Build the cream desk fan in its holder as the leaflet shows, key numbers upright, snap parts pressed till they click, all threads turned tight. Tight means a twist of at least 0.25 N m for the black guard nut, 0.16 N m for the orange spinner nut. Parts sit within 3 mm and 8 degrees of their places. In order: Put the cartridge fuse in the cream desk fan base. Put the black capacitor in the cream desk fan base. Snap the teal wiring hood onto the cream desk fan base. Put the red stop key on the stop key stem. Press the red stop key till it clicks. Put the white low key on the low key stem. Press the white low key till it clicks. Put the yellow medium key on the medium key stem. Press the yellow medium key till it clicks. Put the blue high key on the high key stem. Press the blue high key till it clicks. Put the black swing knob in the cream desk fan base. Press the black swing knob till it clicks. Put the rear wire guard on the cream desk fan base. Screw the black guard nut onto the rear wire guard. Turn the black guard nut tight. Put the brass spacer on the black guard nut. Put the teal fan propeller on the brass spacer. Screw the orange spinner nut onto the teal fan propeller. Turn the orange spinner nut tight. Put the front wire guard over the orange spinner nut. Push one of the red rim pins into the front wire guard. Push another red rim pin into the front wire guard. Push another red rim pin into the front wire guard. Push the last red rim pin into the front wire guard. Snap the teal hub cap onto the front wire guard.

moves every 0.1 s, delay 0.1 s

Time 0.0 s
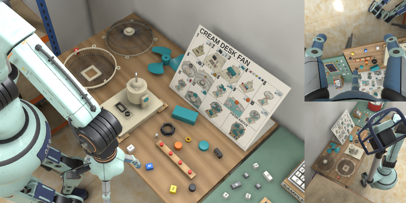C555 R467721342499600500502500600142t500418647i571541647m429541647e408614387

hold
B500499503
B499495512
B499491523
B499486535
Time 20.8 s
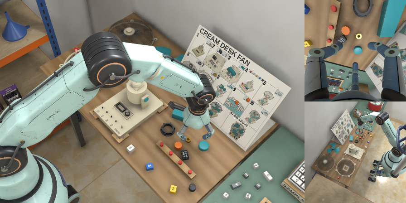C555 R533768406501600500582499557070t500457647i537522647m463522647e469650385

hold
hold
R499498497497504505500t500505500i496498500m504497500
R497497493494508511500
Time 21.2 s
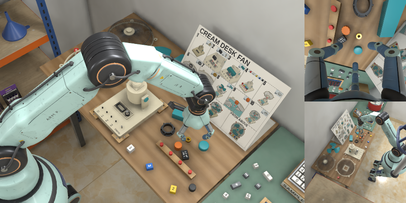C555 R533768406501600500582499557070t500457647i537522647m463522647e469650385

R496502491492510513500t500505500i496497500m504497500
R495507490492510513500t500501500i499499500m501500500
R494510489493510514500t500505499i493496499m507497499
R495510489494510514500t500502500i497499500m503499500
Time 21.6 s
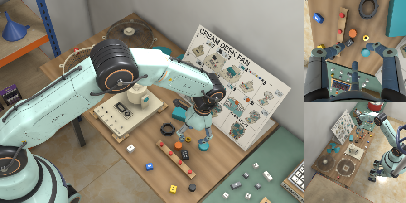C555 R531769402483598491587519545061t500462647i534519647m467519647e473657386

R496510489495510514500t500506499i493496498m507496498
R495511489495510514500t500499500i501500500m499500500
R495513490496510514500t500499500
R496513491496510514500
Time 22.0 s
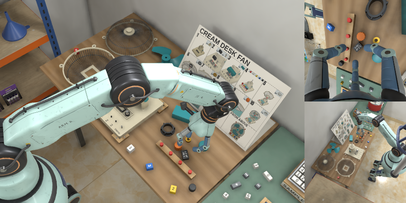C555 R528773397461591487587541528050t500466646i528516646m472516646e480671385

R497512493497508513500
R499510496498506510500
R500507498499505506500
R500504499500503503500
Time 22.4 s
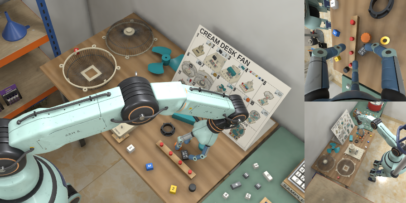C555 R526777394443582489580558515055t500465646i531517646m469518646e486688382

R499502500
hold
hold
hold
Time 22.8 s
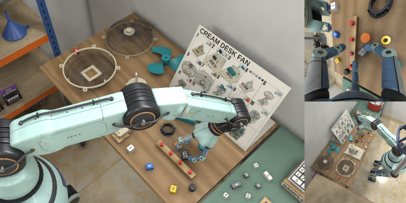C555 R526778394441580490579560513055t500465646i531517646m469518646e487691381

hold
Rt500505502
Rt500507501
Rt500515495
Rt500517493
Rt500517492
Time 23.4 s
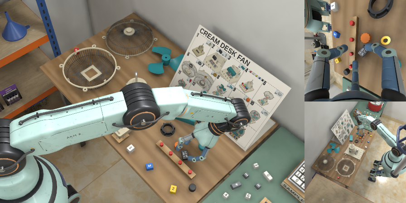C555 R526778394441580490579560513049t500473646i531517646m469518646e487691381

Rt500515491
Rt500513492
Rt500511493
Rt500510494
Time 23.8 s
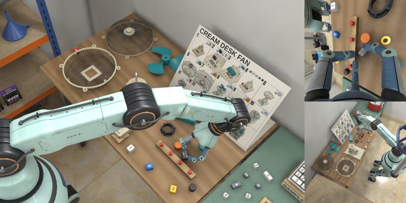C555 R526778394441580490579560513035t500494635i531517646m469518646e487691381

Rt500509495
Rt500508495
Rt500508495
Rt500509490
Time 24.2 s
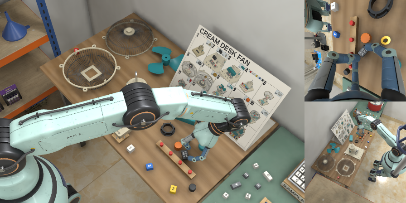C555 R526778394441580490579560513036t500507628i531517646m469518646e487691381

R500502500499499500500t500509492
R501506500t500508492
R501511501500499501500t500508491
R500514500t500507491
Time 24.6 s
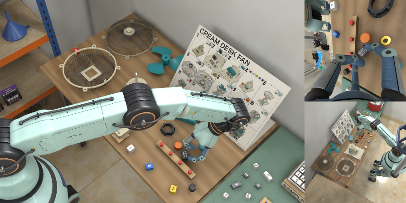C555 R526779394441580489579560513043t500518618i531517646m469518646e487693382

R500513500t500506492
R500511500t500504494
R500508500t500502496
R500505500t500501497
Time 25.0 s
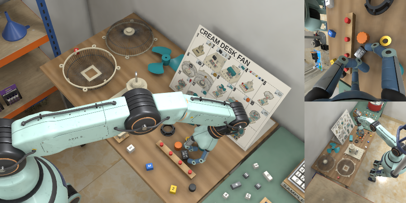C555 R526785394440579489578561514049t500526608i531517646m469518646e487699382

R500502500t500501497
R500501500t500501497
Rt500500497
Rt500500497
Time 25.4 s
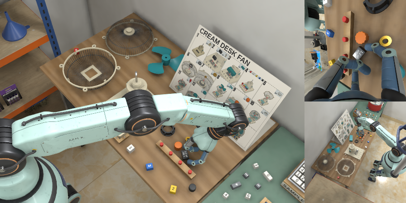C555 R526786394440579489578561514050t500527602i531517646m469518646e487700382

Rt500500497
R500501500
R500502500t500501500
R500502500t500501501
R500502500t500501502
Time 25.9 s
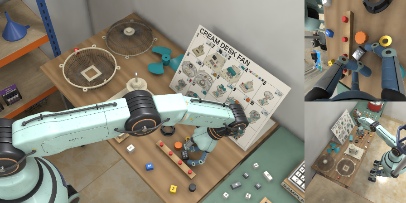C555 R526787394440579489578561514050t500528600i531517646m469518646e487700382

R500503500t500500502
R500500500m499501501
Ri500502501m499503502
Ri500502501m499503502
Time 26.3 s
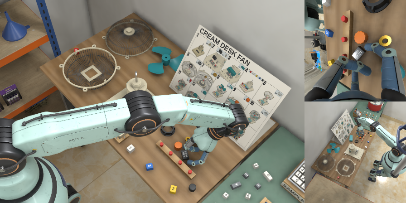C555 R526787394440580489578561514050t500528602i531517646m469517647e487701381

Ri500501500m499503501
Rm499504500
hold
Rm499504499
hold
R500500500i500499500
Rm498503500
Rm498502500
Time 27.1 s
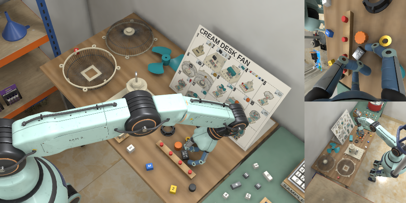C555 R526787394440579489578561514051t500528603i531518646m469519646e487700382

Rm499500501
Rm500498501
Ri497499500
Ri496498501m499500501
Ri492496498m503498501
Ri492496498m505498501
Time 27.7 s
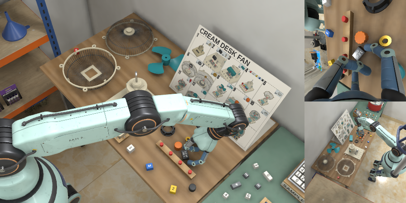C555 R526787394440579489578561514049t500528603i528516647m468518647e487700382

Ri492496498m508496498
Ri492496497
Ri492496497
hold
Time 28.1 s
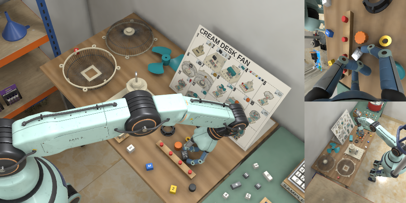C555 R526787394440579489578561514040t500528602i521511645m473515646e487700382

Rm505499498
Ri495500499m506498498
hold
hold
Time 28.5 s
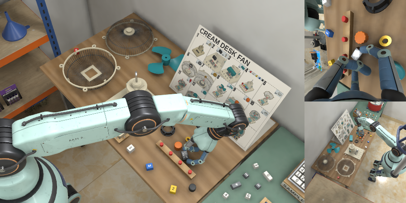C555 R526787394440579489578561514039t500528603i520510644m472515646e487700382

R499498500500500499500
R499496500
R500493500
R500492499
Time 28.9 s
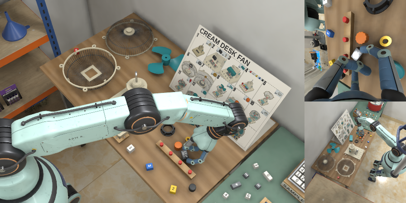C555 R526786394441580489579560514039t500528602i520510644m472515646e487698382

R500494500
hold
R500500500
hold
R500499500
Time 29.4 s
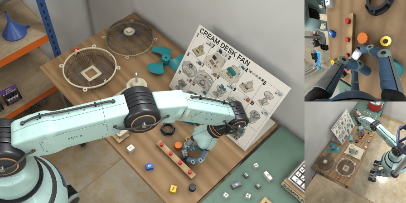C555 R526784394441580489579560514039t500528602i520510644m472515646e487696382

R500494500
R501488500
R501487500
R500486500
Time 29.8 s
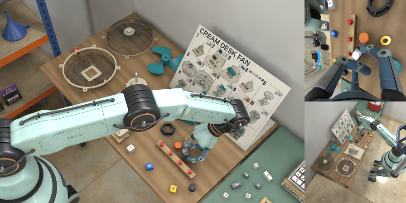C555 R526780394441580489579560514039t500528603i520510644m472515646e487694382

R502477499501497494500
R504468497502494488500
R504468497503493486500
R505474497504493486500
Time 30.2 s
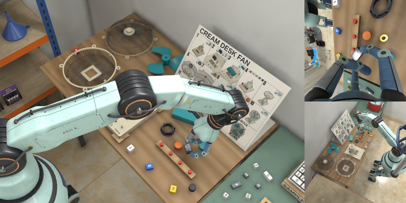C555 R527770393451586488584550520039t500528602i520510644m472514646e484679382

R506478497504492486500
R506481496504492486500
R505484496505493486500
R505486496505493486500
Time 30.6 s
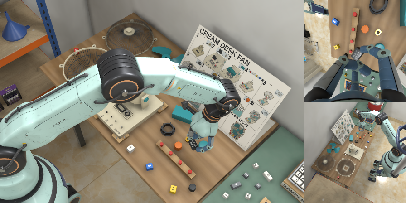C555 R530761392472595490590530533039t500528603i520510644m472514646e476659381

R506488496505493486500
R506491497506493487500
R506493496506492487500
R506495496507493487500
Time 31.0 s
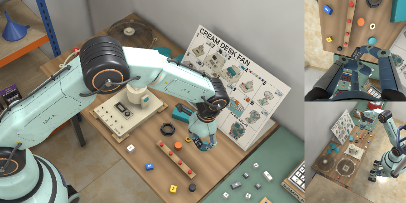C555 R534757391493600497589508544039t500528602i520510644m472514646e469646378

R506496496507493487500
R506498496507493487500
R506501495508493487500
R507503495509492487500
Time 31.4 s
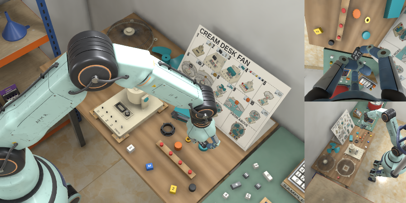C555 R537756389512599508583486554039t500528603i520510644m472514646e464639375

R507505495509492488500
R507507495508493488500
R507510495509493488500
R507511495509493489500
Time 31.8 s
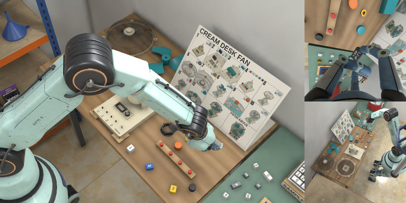C555 R540758388528593523572464559039t500528602i520510644m472514646e463637370

R508513495510493489500
R508515495510492489500
R508518495511492489500
R509519496511492489500
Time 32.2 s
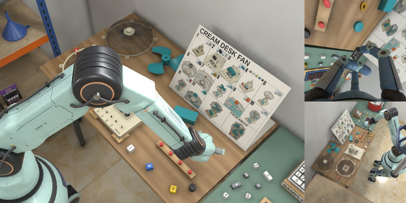C555 R544764386538584540559445560039t500528602i520510644m472514646e467641365

R510522496511492489500
R510524497512493490500
R509531497512493490500
R508536497511493491500
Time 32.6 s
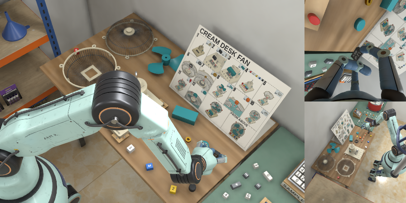C555 R548774385544569557543428554039t500528603i520510644m472514646e477653358

R505529498508496494500
R502519500
R500513500
R499512500500499500500
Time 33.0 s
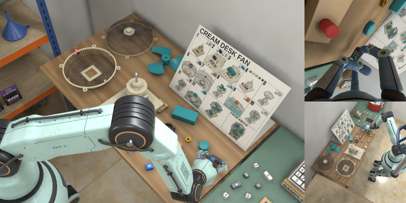C555 R550785384546560565535420549039t500528602i520510644m472514646e485668354

R499510500
R500507500
R500503501
hold
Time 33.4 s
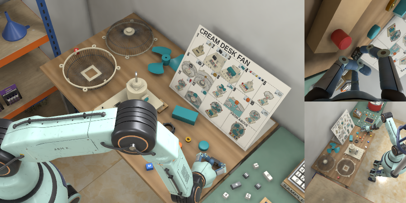C555 R550789384545560566534420549039t500528603i520510644m472514646e486672353

hold
hold
R500501500
hold
R500502500
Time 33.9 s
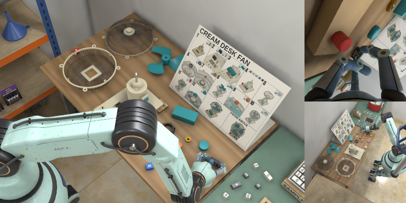C555 R550789385545560566534420550039t500528602i520510644m472514646e486672353

R500502500
R500502500
R500502500
R500503500
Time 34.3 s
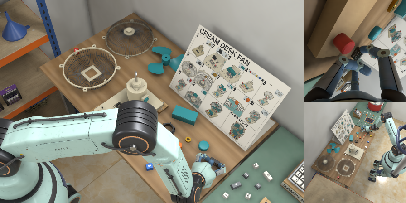C555 R550790385545560566534420549039t500528602i520510644m472514646e486673353

R500503500
R500500500
hold
hold
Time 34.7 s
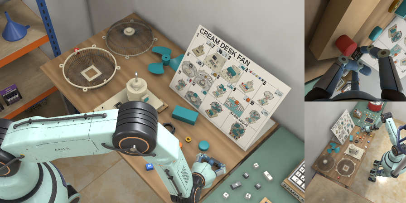C555 R550790385545560566534420549039t500528603i520511644m472515646e486674353

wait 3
Ri504502500m495503500
Ri503502499
Ri503502499m495503500
Ri505503500m496502500
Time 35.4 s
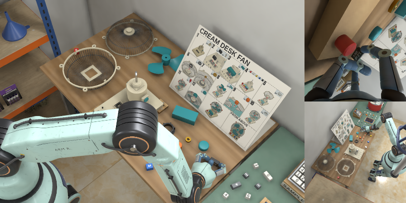C555 R550790385545560566534420549043t500528603i522512644m469516646e486673353

Ri507505502m499501501
Ri508505502m501501500
Ri506504502
Rm501500500
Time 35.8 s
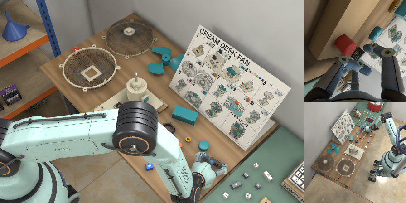C555 R550790385545560566534420549051t500528602i529516645m466518646e486673353

hold
hold
R500490500
R500480500499500500500
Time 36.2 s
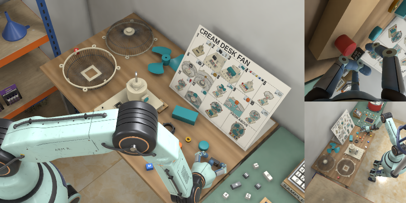C555 R550790385545560566535420549053t500528603i532518646m467518646e486673353

R500480500496500503500
R500486501491500507500
R501489502488500509500
R501490502486500510500
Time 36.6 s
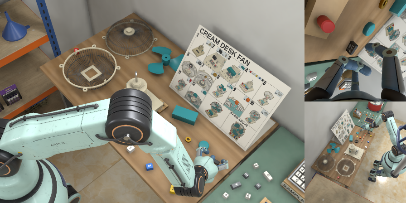C555 R550783385541569560539427556053t500528602i532518646m467518646e483665355

R501490501485500510500
R501490501485500510500
R501490502485500511500
R501491503485500511500
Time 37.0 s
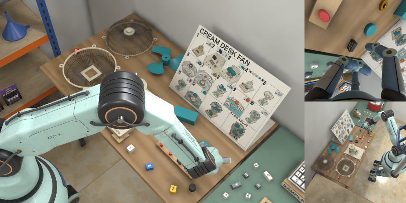C555 R550779385529585543549448570053t500528603i532518646m467518646e479657361

R502491502485500510500
R501491502485500510500
R501492502485500511500
R501492501484500511500
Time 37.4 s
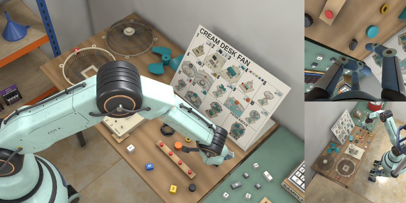C555 R550775385516596523554473579053t500528602i532518646m467518646e477655368

R500492501485501511500
R500492501486501510500
R501495500490500506500
hold
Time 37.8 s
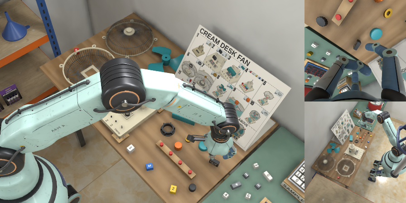C555 R550772385501600500557499582053t500528602i532518646m467518646e478660374

hold
hold
Rt500489517i494497500m507496500
Rt500457539i504503500m497502500
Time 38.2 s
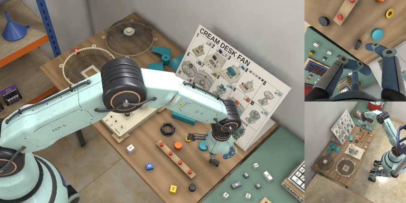C555 R550772384501600500557500582052t500528603i532518646m467518646e479660374

Rt500422539i515509500m485509500
Rt500427524i526515500m474516500
Rt500447508i531517500m469518500
Rt500463500i527515499m473516499
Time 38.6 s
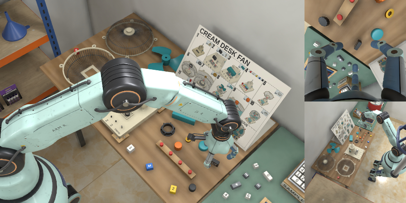C555 R550772384501600500557500582094t500449648i549529647m451528647e479660374

Rt500477499
Rt500487498i507504499m493504499
Rt500495499
Rt500497499
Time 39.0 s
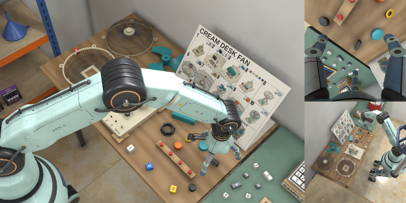C555 R550772384501600500557500582142t500420647i571541646m429541646e478660374

Rt500505500i494497500m506497500
R500499500t500514500i489494500m511494500
R500497500500500501500t500512500i489494500m510494500
R500496501t500508500i490494500m510494500
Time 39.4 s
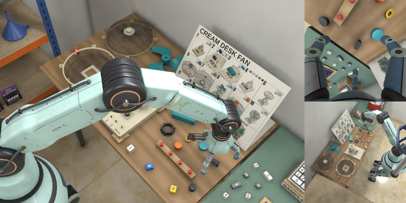C555 R550771384501600500557500582128t500429647i562536647m437536647e478660374

R501496502t500505500i489494500m510494500
R502499503t500504500i489494500m510494500
R503502504t500505499i490494500m510494500
R503505505t500507499i489494500m510494500
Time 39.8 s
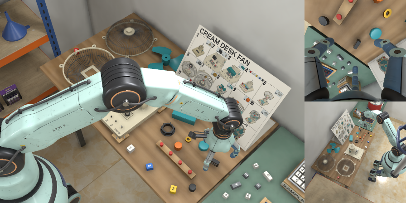C555 R551770386500600500557500582101t500437647i548528647m451528647e479660375

R503506505t500508500i489494500m510494500
R503507505t500509500i490494500m510494500
R503506505t500509500i490494500m510494500
R502506504t500509500i490494500m510494500
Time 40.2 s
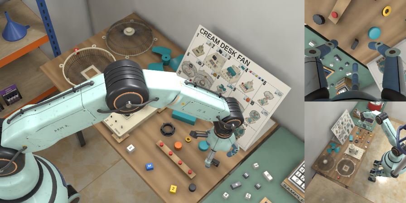C555 R552773388500600500557500582078t500446647i537522647m461522647e480663376

R502506503t500510500i490494500m511494500
R502506502t500512500i490494500m511494500
R501505502t500512500i490494500m511494500
R500505501t500512500i495497500m505497500
